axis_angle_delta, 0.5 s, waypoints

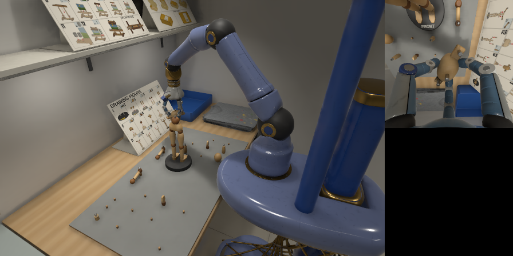R 536 -208 1008, 2 0 -100, 83 -56 2, 39, tips 0 -29 146, 24 14 146, -23 14 146. Base. Camera 44 690 1514, 35 -79 -50, -92 -40 -3

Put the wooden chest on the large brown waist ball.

position: -4.2 7.7 12.2; rotation: 0.02 0.01 -1.00 44.3; gripper: 2.4; thumb: 0.0 1.1 -0.4; index: -1.1 -0.9 -0.5; middle: 1.2 -0.7 -0.5
base: -0.1 0.0 0.0
